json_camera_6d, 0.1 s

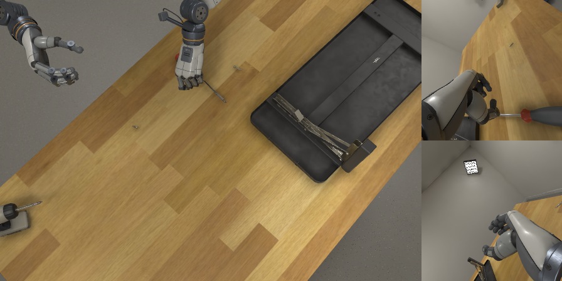R -309 -180 931, 98 16 -9, -18 93 -32, 40, tips 15 19 124, 21 74 125, 4 75 126, -12 75 122, -28 77 109. L -52 -179 1249, 26 42 87, 42 -86 29, 10, tips 17 -29 107, 18 -65 108, 7 -44 74, -10 -40 66, -21 -39 59. Camera 1205, -3 -33 -94
{"right": {"position": [-0.309, -0.180, 0.931], "rotation": [-0.031, -0.333, -0.942, -0.180, 0.929, -0.322], "gripper": 0.040, "thumb": [0.015, 0.019, 0.124], "index": [0.021, 0.074, 0.125], "middle": [0.004, 0.075, 0.126], "ring": [-0.012, 0.075, 0.122], "little": [-0.028, 0.077, 0.109]}, "left": {"position": [-0.052, -0.179, 1.249], "rotation": [-0.870, -0.293, 0.397, 0.422, -0.859, 0.290], "gripper": 0.010, "thumb": [0.017, -0.029, 0.107], "index": [0.018, -0.065, 0.108], "middle": [0.007, -0.044, 0.074], "ring": [-0.010, -0.040, 0.066], "little": [-0.021, -0.039, 0.059]}}

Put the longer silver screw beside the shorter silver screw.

{"right": {"position": [-0.309, -0.180, 0.931], "rotation": [-0.031, -0.333, -0.943, -0.180, 0.929, -0.322], "gripper": 0.040, "thumb": [0.015, 0.019, 0.124], "index": [0.021, 0.074, 0.125], "middle": [0.003, 0.074, 0.125], "ring": [-0.012, 0.075, 0.122], "little": [-0.028, 0.077, 0.109]}, "left": {"position": [-0.035, -0.187, 1.258], "rotation": [-0.873, -0.312, 0.375, 0.430, -0.856, 0.287], "gripper": 0.010, "thumb": [0.017, -0.029, 0.107], "index": [0.018, -0.065, 0.108], "middle": [0.007, -0.043, 0.074], "ring": [-0.010, -0.040, 0.065], "little": [-0.021, -0.039, 0.060]}}
